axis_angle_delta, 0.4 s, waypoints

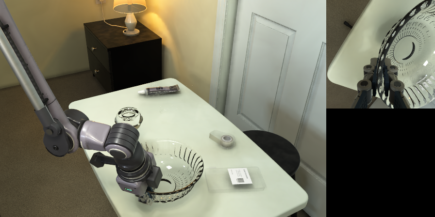R 378 -226 762, 29 22 -93, 71 60 36, 7. Camera 165 -710 1344, 39 74 -55, 89 -46 0

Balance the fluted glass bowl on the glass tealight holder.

position: -1.5 4.4 13.9; rotation: 0.03 -0.04 -1.00 17.8; gripper: 0.0
